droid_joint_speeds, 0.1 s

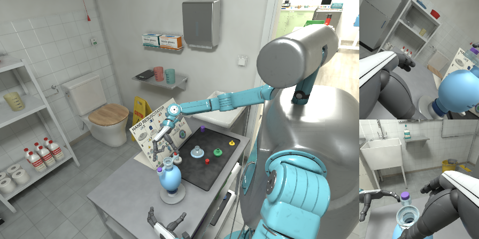R joints 58 25 -59 70 102 -59 -4, 496 -22 273, -47 50 -73, 73 68 0, 70, tips 16 -11 123, 16 104 124, 6 44 77. L joints 13 41 -56 76 24 31 97, 421 152 123, 19 -97 -17, -98 -19 0, 96, tips 15 25 115, 21 -119 116, 4 -120 117. Torso joints 423. Base. Camera 147 556 936, 34 -75 -57, -93 -37 -7

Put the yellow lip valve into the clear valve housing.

[0.00, 0.00, 0.00, 0.00, 0.00, 0.00, 0.00, 0.26, 0.000, 0.000, 0.000, 0.000, 0.000, 0.000, -0.001, 0.004, -0.013, 0.00, 0.00, 0.00, 0.00, 0.00, 0.00, 0.00, 0.00, 0.000, 0.000, 0.000, 0.000, 0.000, 0.000, 0.000, 0.000, 0.000, 0.000, 0.000, 0.000, 0.00]
